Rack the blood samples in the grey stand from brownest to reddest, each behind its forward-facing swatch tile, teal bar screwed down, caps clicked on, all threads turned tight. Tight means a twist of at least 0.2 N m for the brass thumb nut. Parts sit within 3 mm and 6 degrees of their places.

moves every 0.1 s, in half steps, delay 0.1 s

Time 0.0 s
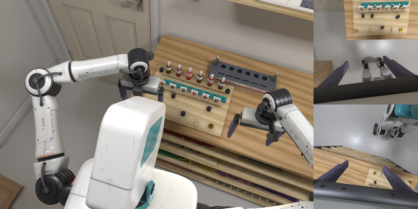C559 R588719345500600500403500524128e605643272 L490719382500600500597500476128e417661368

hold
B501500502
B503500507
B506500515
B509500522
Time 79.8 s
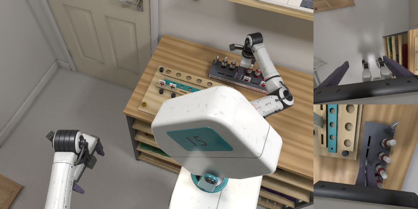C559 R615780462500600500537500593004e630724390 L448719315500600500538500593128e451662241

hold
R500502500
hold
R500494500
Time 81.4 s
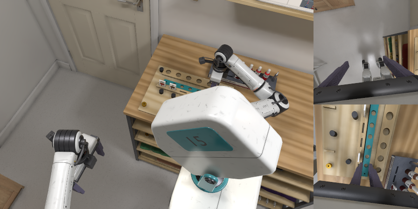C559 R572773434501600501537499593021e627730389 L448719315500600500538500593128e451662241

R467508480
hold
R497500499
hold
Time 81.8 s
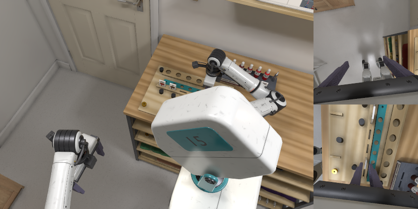C559 R568774432501600500537499593021e626731390 L448719315500600500538500593128e451662241

R500504500
R500520500
R500534500
R500536500
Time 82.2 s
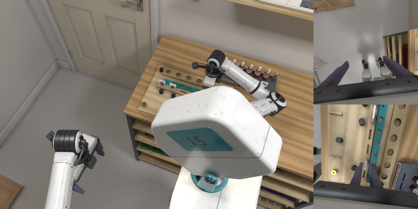C559 R568778432500600500537500593021e626731389 L448719315500600500538500593128e451662241

R500530500
R500516500
hold
R498500501
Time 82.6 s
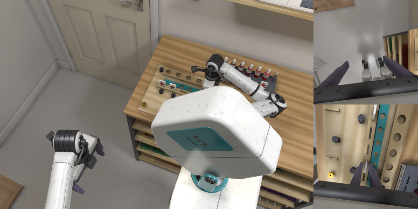C559 R568782432500600500537500593021e626732388 L448719315500600500538500593128e451662241

R498500501500498500478
hold
hold
hold
hold
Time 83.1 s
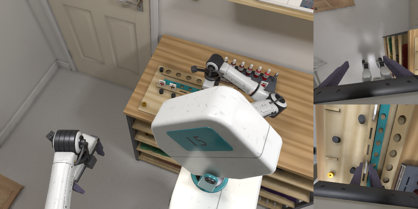C559 R568782432500600500536500593009e626732388 L448719315500600500538500593128e451662241

hold
R500496500
R500468500
R506442504
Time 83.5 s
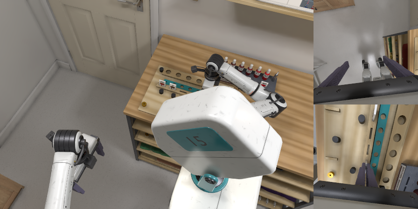C559 R568781432500600500536500593004e626731389 L448719315500600500538500593128e451662241

R528446524
R551464548
R567486564500502500500
R574502572
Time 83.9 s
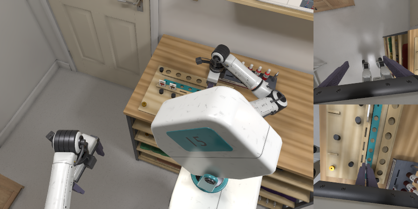C559 R573771437500600500536500593004e626729390 L448719315500600500538500593128e451662241

R576506573
R576506573
R576508573
R574508572
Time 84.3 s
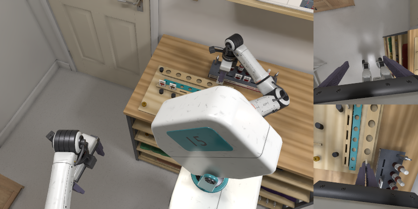C559 R592772455499600499537501593004e628725393 L448719315500600500538500593128e451662241

R563512560
R547514545
R526508525
hold
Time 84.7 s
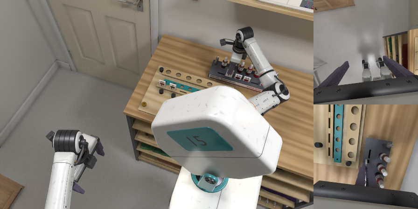C559 R604774466499600500537501593004e627722396 L448719315500600500538500593128e451662241

hold
hold
R500506500
R500510500
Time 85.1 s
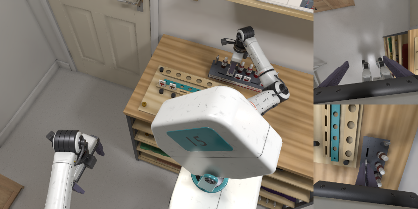C559 R605774467500600500536500593004e627722396 L448719315500600500538500593128e451662241

R500508500
R500506500
R500506500
R500506500
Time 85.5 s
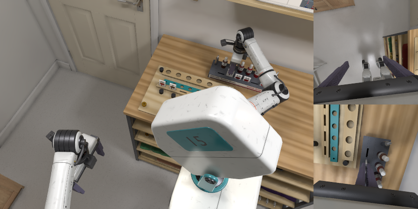C559 R605776467500600500537500593004e627722396 L448719315500600500538500593128e451662241

R500504500
hold
hold
R500512500
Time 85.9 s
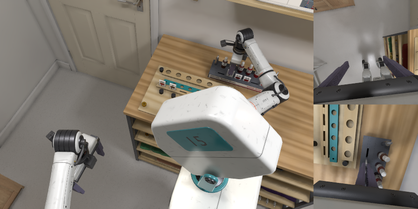C559 R605777467500600500537500593004e627722396 L448719315500600500538500593128e451662241

R500524500
R500520500
R500510500500500500517
R500504500
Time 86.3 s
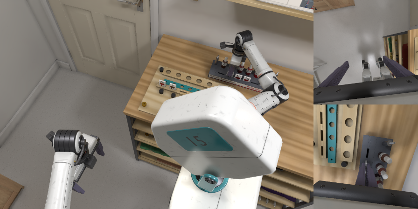C559 R605781467500600500537500593004e626723395 L448719315500600500538500593128e451662241

R500502500
hold
R500494500
R497466499
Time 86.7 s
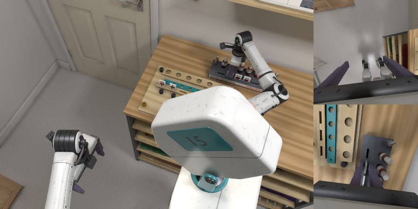C559 R605781467500600500537500593021e626723395 L448719315500600500538500593128e451662241

R487440498
R451452487
R414480479e483510517
R396496475
